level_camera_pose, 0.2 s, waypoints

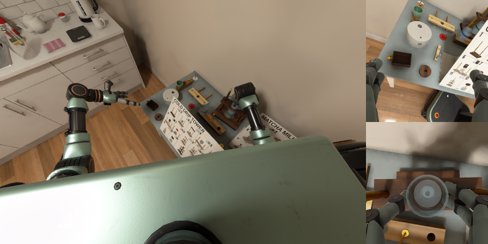R 340 656 435, 26 91 31, 76 0 -65, 45, tips 0 -32 145, 12 32 147, -12 30 146. L -298 576 418, 65 67 37, 69 -31 -65, 126, tips 0 75 145, 12 -74 147, -12 -74 147. Base. Camera 829, 0 90 43, 100 0 0
R585664359526591531576500435045t500500500i500500500m500500500 L425644354565567537569469435126t500500500i500500500m500500500 B500500500

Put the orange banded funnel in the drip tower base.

R585664359526591531576500435031t500516496i500486497m500487497 L426644354
